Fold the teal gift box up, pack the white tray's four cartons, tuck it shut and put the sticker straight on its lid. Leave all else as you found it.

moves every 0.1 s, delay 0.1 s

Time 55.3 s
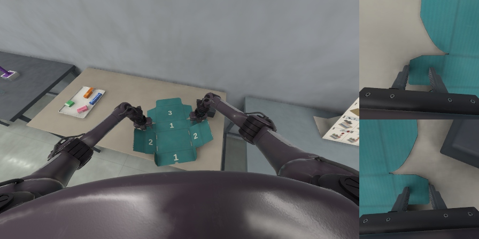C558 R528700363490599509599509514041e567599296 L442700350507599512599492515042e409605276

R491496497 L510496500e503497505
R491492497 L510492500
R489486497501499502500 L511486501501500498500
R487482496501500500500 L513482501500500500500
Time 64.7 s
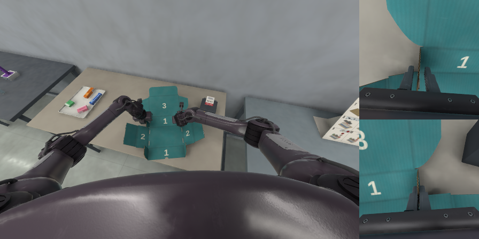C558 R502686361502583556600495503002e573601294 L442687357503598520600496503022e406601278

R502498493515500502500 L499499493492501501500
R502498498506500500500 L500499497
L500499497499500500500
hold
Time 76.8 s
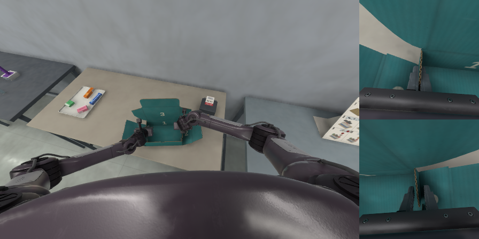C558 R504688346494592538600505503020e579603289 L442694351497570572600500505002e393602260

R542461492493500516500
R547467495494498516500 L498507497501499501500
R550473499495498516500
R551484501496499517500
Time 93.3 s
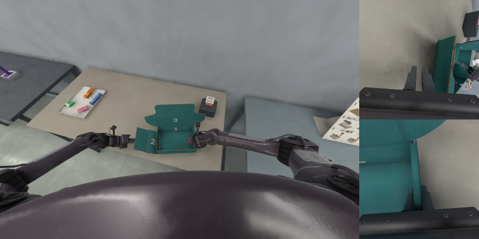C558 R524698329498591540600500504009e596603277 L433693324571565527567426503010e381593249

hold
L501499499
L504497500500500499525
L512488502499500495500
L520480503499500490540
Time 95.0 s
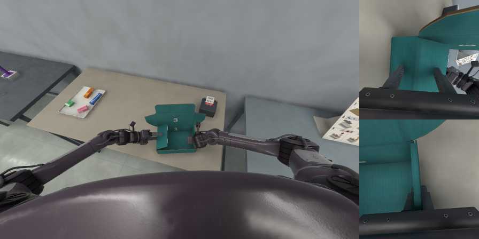C558 R524698329498591540600500504009e596603277 L467681327576559528560420504064e386599250

L505504499500499518500e502498509
L505505499501499518500e504500511
L505507499501499519500
L504509499501499519500
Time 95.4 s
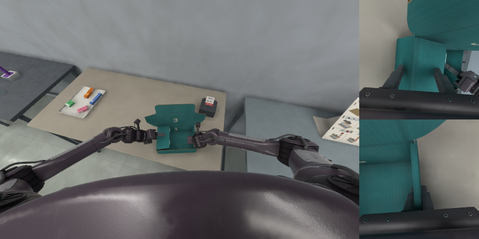C558 R524698329498591540600500504009e596603277 L469682327556577530580440504064e386598253

L504511499501499519500
L503514499501499518500
L503515499502499517500
L502517499503499517480
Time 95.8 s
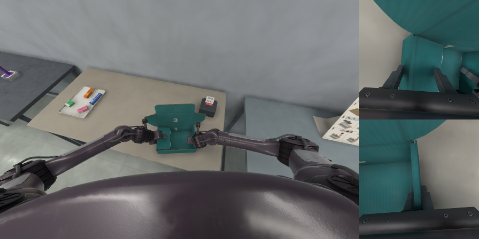C558 R524698329498591541600500504009e596603277 L470686327532589533593464505064e391601258

L499517498503499516500
L496518499503500514462
L493514499504500512500
L494510498504500510464
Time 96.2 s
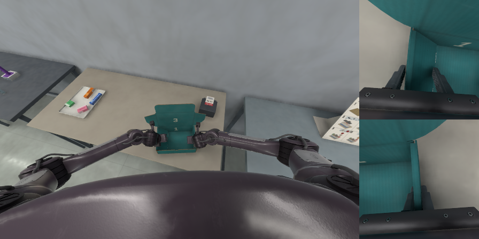C558 R524698329498591540600500504009e596603277 L469693327509592537599488505050e397606261

L495507498502500507500
L494506498500500504490e502499505
L493506498499501503490
L495507498499501503490
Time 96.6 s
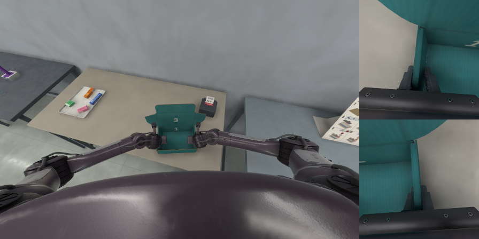C558 R524698329499591541600500504009e596603278 L466695327499591541600498506021e398606263

L496512499499500502491
L495516499499500502496
L495518498
L497516499
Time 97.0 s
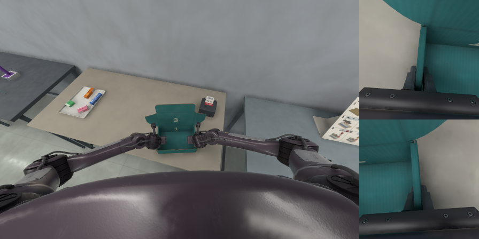C558 R524698330499591541600500504009e596603278 L464697327498591541600500505011e398606264

R500500500500500500500 L500500500500500500500
hold
hold
hold
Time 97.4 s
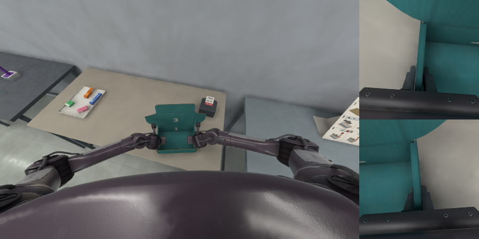C558 R524698329499592540600500504009e596603277 L464697327498592540600500504015e398606263

hold
L498497499501499500485
L497496499
L497502499
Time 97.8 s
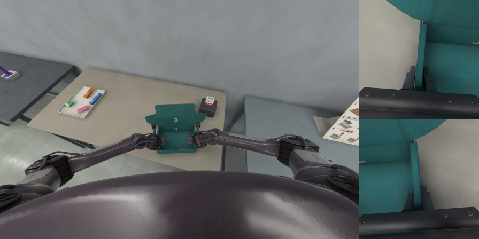C558 R524698329499592540600500504009e596603277 L464697326498591540600500505015e398606262

L497509499
L497513499501500500506
L496516499
hold
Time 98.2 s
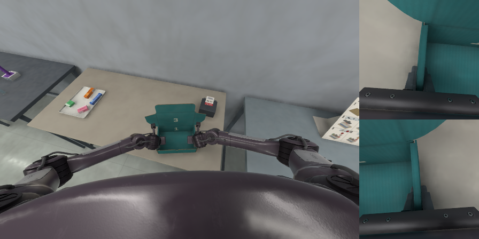C558 R524698330499592540600500504009e595603278 L464697327499591541600499504009e397606263

L496516499500499501500
L496510499
L496502500
L497501501
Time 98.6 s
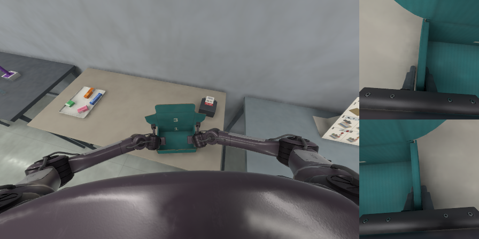C558 R524698329499592540600500504009e595603278 L463698327498592540600500505015e398606263

hold
hold
L498502500501500500492
hold
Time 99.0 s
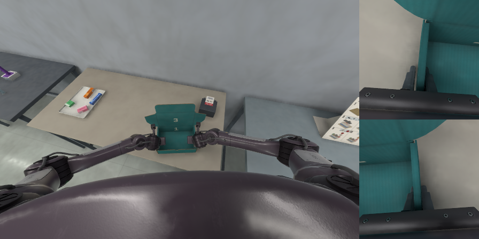C558 R524698329499592540600500504009e596603277 L463698326498591541600500505015e398606262

hold
hold
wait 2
R501498500 L496501500
R501488500 L496491500
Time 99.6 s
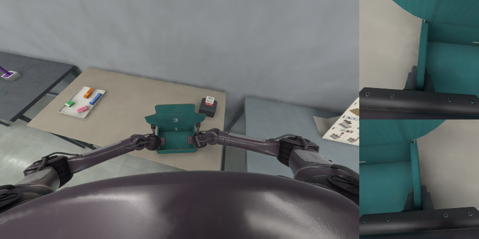C558 R524698329498592540600500504009e596603277 L464698326498591541600500505009e397606262

R501477500 L496480500e494494500
R501477499 L497480500
R501484499 L497486500
L497493499
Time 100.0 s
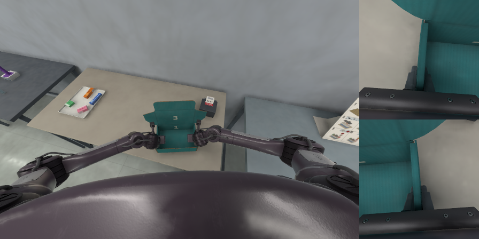C558 R524691329499591540600499504009e598602276 L464691326499591541600499505009e396604261

R501497499
L497500500
hold
hold
B501503499
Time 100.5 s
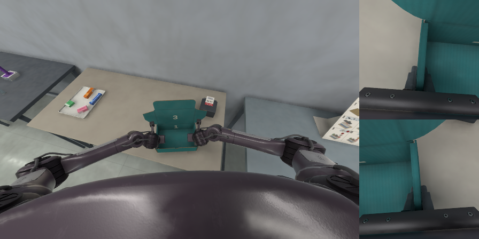C558 R524690329499591540600499504009e598602276 L464690326499591541600499505009e395604261

B502508497
B503514495
B504519492
B505524490
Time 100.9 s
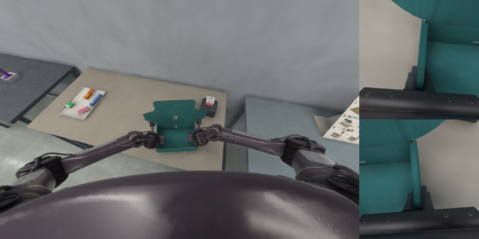C558 R524690329499591540600500504009e598602276 L463690326499591541600499505009e395604261

B507529489
B508535487
B509539485
B510543483
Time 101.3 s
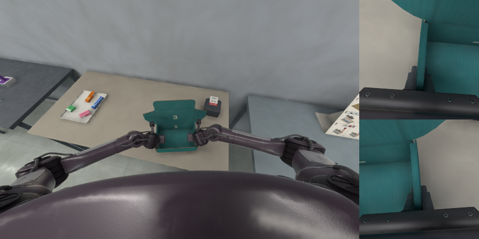C558 R524690329499591540600499504009e599602276 L463690326499591541600499505009e396604260

B511547481
B512552479
B513555479
B514557478
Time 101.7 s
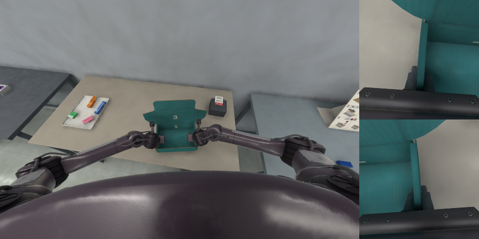C558 R524690329499591541600499504009e600602276 L464690326499591541600499505009e397604260

B514560476
B515562475
B515564475
B515565475
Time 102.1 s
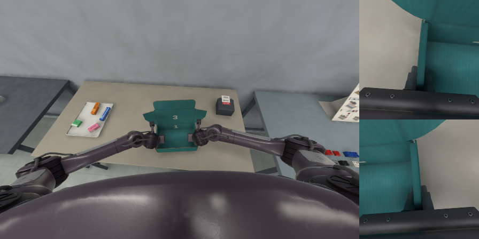C558 R524690329499591541600499504009e601602276 L464690326499591541600499505009e398604260

B516566474
B516566474
B516566474
B516566474
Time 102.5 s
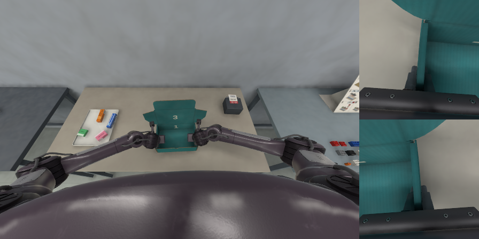C558 R524690329499591540600499504009e601602276 L464690326499591541600499505009e399604260

B516564474
B515563475
B514561476
B514559477
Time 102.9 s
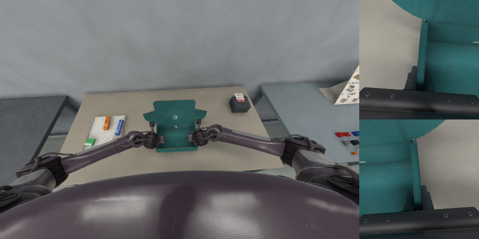C558 R524690329499591540600499504009e601602276 L464690326499591541600499505009e399604259

B514555478
B512552480
B511548481
B510545482
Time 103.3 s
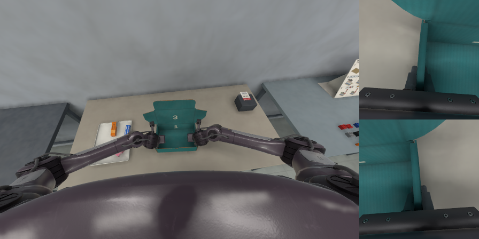C558 R524690329499591540600499504009e601602276 L464690326499591541600499505009e398604260

B510541484
B508536486
B507531488
B506526490
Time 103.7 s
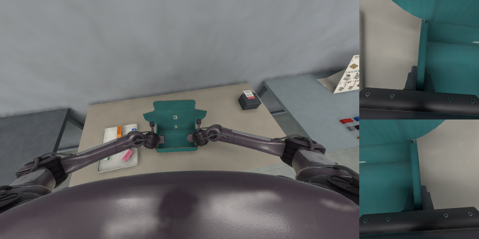C558 R525690329499591540600499504009e601602276 L464690326499591541600499505009e398604260

B505521492
B503515494
B502510496
hold
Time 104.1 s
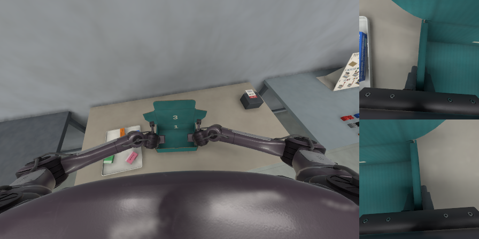C558 R525690329499591540600499504009e599601276 L464690326499591541600499505009e396604260

hold
hold
hold
hold
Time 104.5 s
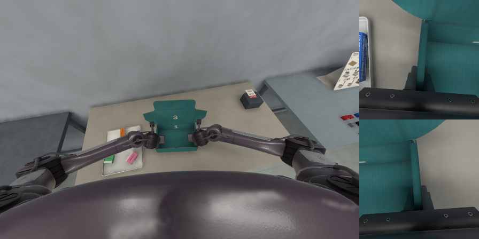C558 R524690329499591541600499504009e598602276 L464690326499591541600499505009e395604261

hold
R499513499 L499512499500500500500
R500525499 L500523499
R501521499 L501520499
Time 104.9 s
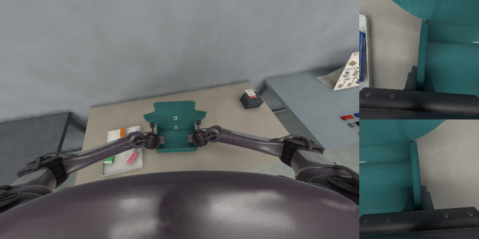C558 R524694329499592540600499504009e598602276 L464694326499591541600499505009e396604261

R500511499500500500521 L500511499500500500521
R500505498
R500501498
L500501499
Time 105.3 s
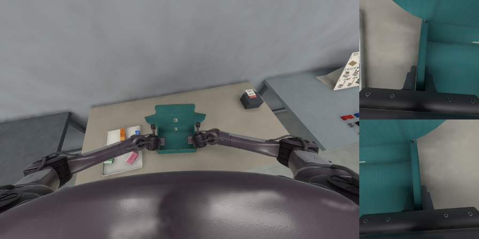C558 R524698329499592540600500504009e596603276 L464698326499591541600499505020e397606262

hold
hold
hold
hold
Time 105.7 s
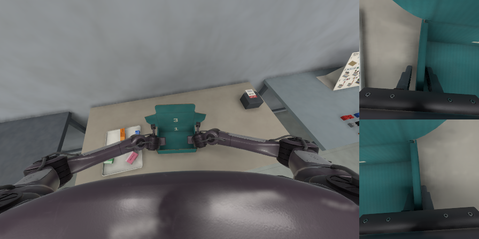C558 R524698329499592540600500504016e596603276 L464698326499591540600499505030e398606262

hold
hold
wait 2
R499474497497500500500e504497499 L500478497498500500500
R499448495494499500510e506496498 L500454495494500500538
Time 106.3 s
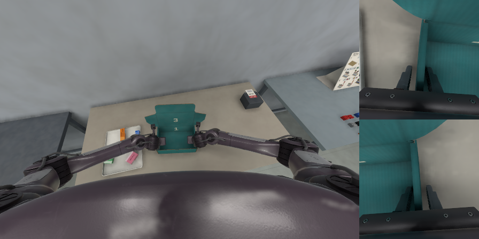C558 R524697328499592539600499504030e596603276 L464697326499592540600499505030e398606262

R506441496494493499500e508493500 L496445493493502500500
R515450496493485497500 L489450487493504501500
R525466499494475496500 L473468479494509502500
R532483501495467495500 L459490472495515502500
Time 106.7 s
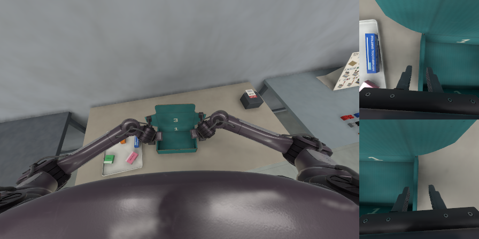C558 R528675327495595529598499521040e600600276 L461676322501595531600499500031e396606259

R535490501495463495500 L453505468496517501500
R534491501495462495500 L454510469497517500500
R530490505496462495500 L457514471497516501500
R525490511496462495500 L459517473497515501500
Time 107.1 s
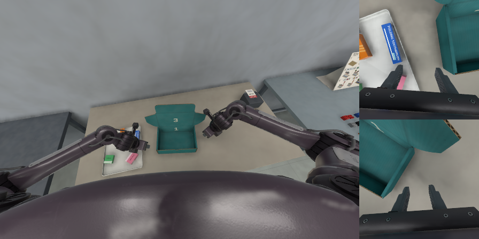C558 R543670328490598518572495569040e610589275 L441678309506597525597501475068e380593247

R513490520496463495500 L460518473497515501500
R502489527496463495500e481490533 L462517475497515501500
R495488528496466496500e477483539 L476511484498509500500
R494488527497471496500e476480537 L491504493
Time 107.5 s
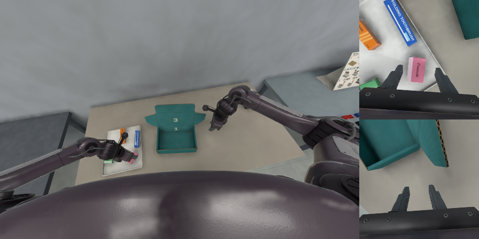C558 R547666338490599506524497597040e608584282 L425686298509598518589500455068e372579239

R496491519498479497500e480483528
R499494512499487498500e486486519
R500497505500494499500e492492510
hold
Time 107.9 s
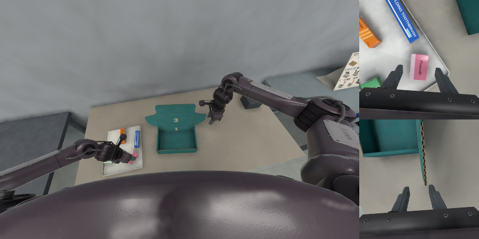C558 R546663346493600500496500600040e601576294 L424686297510598518589500454068e372577238

R500500498500500500500
L500500499
hold
R501499499
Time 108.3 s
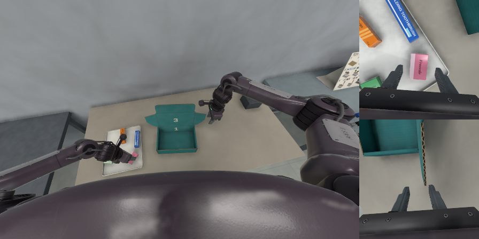C558 R546663346493600500495500600040e600575295 L424686297510598518589500454068e372578238

R501499499 L500507499
L499524500
L500531500500500500487e508519506
L500524499
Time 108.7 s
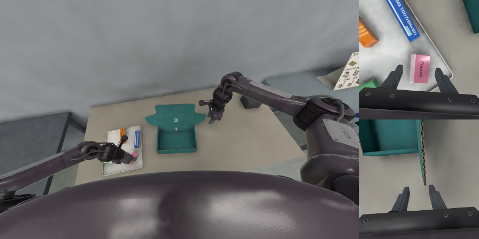C558 R546663346493600500495500600040e600575295 L423693298510598518589500454068e373581238

L500512500
L501505499
hold
L500499498
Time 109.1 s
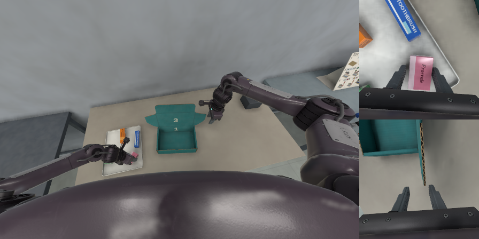C558 R546663346493600500495500600040e600575295 L424698298510598518589500454055e375585239

L500499498500500500488
hold
hold
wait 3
L501476500
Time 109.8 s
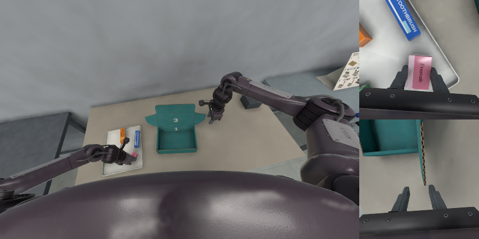C558 R546663346493600500495500600040e600575295 L423698297510598518589500454045e375584239

L505454501500499500500
L519451506501496500500
L535460510500492500500
L549471514500490500500
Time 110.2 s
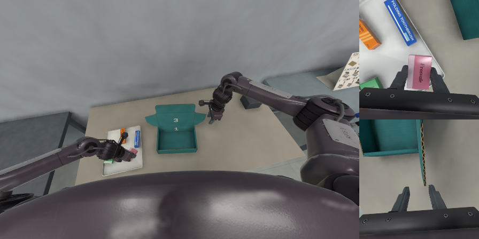C558 R546663346493600500495500600040e600575295 L429682299509598519591500458045e372578239

L555481517500489501500
L558488518500488500500
L557492518500488500500
L557496516500488500500e548535544
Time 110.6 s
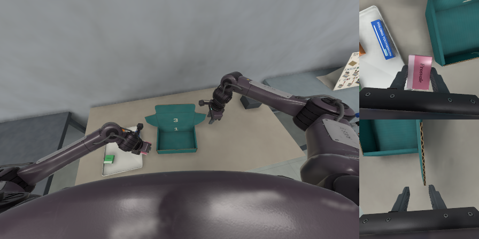C558 R546663346493600500495500600040e600575295 L452674307506598520597500475045e383595250

L557498516500488500500e548518553
L556498516500489500500e547503558
L554498516500489500500e548493557
L548499513500490500500e546489548
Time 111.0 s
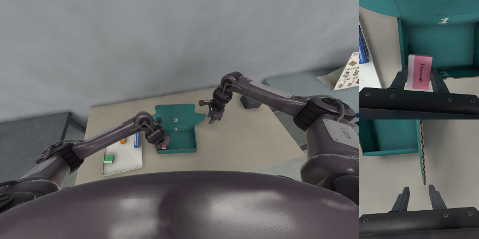C558 R546663346493600500495500600040e600575294 L477674314502598521600500491045e403604271

L541499511500491500500e541488536
L529499507500493499500e531489525
L518498504500496499500e520493514
L508499501
